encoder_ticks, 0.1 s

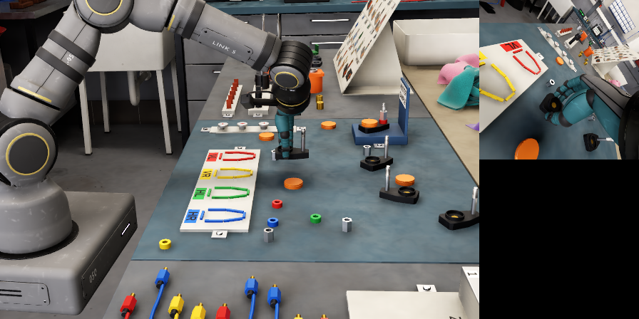R joints -47 34 -32 89 61 65 -103, 452 281 48, 0 0 -100, -8 100 0, 30, tips 13 17 104, 20 60 105, 6 60 105. Torso joints 488. Base. Camera 557 -836 469, -16 92 -37, 99 16 -4
1510,2432,1681,3064,2742,2785,874,30,13,17,104,20,60,105,6,60,105,488,0,0,2048

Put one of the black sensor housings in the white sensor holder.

1438,2262,1672,3285,2694,2702,855,15,16,43,96,19,46,101,5,46,100,488,0,0,2048
